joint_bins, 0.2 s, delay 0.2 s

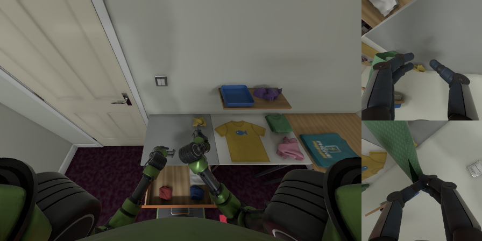R joints -42 -13 132 -55 -111 -23, 455 -114 1125, 86 -6 -50, 29 87 39, 0, tips 0 -1 143, 12 3 146, -12 4 146. L joints -26 -23 116 -31 -62 -73, 420 76 937, 42 -45 -79, 53 82 -19, 32, tips 0 25 146, 12 -24 147, -12 -24 147. Torso joints 762. Base. Head 0 55. Camera 103 0 1758, 57 0 -82, 0 -100 0

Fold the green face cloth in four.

128 128 128 128 128 128 0 128 128 128 128 128 128 128 128 128 128 128 128 128 128 128 64 128 128 128 128 128 128 128 128 128 128 128 128 128 128 128
